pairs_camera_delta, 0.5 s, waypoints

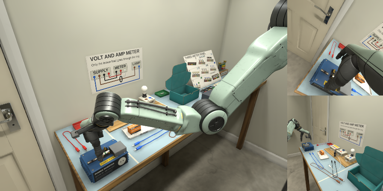R -195 200 645, -2 90 44, -61 -36 70, 70, tips 20 -6 149, 20 116 150, 8 52 89, -13 48 79. Base. Camera 572, -2 -90 -43

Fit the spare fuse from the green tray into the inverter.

position x=+49 y=-72 z=+85 rotation rx=+2.9 ry=+1.9 rz=+16.6 grip=-30 thumb thumb_x=+0 thumb_y=+22 thumb_z=+0 index index_x=+0 index_y=-20 index_z=+0 middle middle_x=+0 middle_y=+0 middle_z=+0 ring ring_x=+0 ring_y=+0 ring_z=+0
